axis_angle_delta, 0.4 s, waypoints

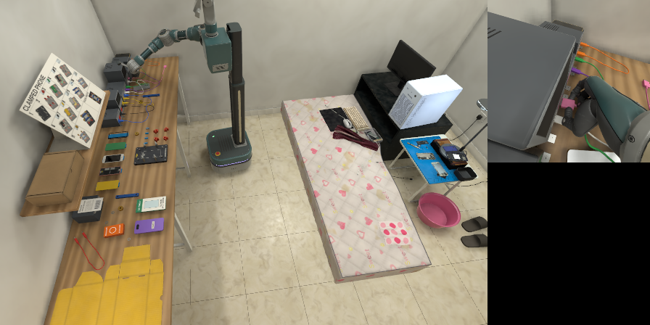R 694 -340 27, 43 -2 -90, -17 -98 -6, 5, tips 16 34 105, 17 63 109, 6 45 62, -10 43 56, -22 42 51. Base. Camera 253 1627 1305, -14 -58 -80, -97 25 -1

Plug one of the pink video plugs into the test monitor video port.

position: 1.1 0.2 0.1; rotation: 0.04 0.03 -1.00 1.5; gripper: 0.0; thumb: 0.4 2.5 -1.6; index: 0.7 -3.0 -2.3; middle: 0.0 0.0 0.0; ring: -0.1 0.0 0.0; little: 0.0 0.0 0.0
base: 0.0 0.0 0.0
